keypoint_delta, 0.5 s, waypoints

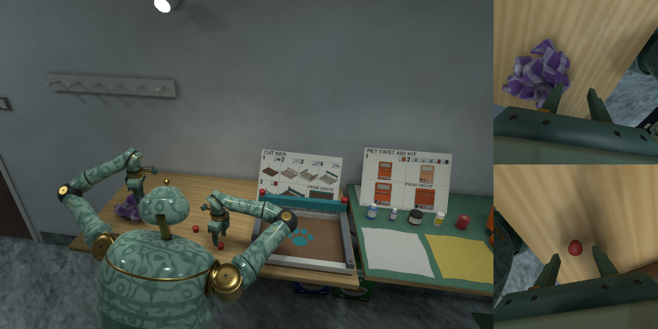R -116 974 1007, 1 100 0, 41 0 91, 60. L -492 857 1151, -1 100 -1, 1 -1 -100, 46. Base. Camera 1834, 0 51 86, 100 0 0

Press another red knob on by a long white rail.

R501540498 L500500500 B500500500
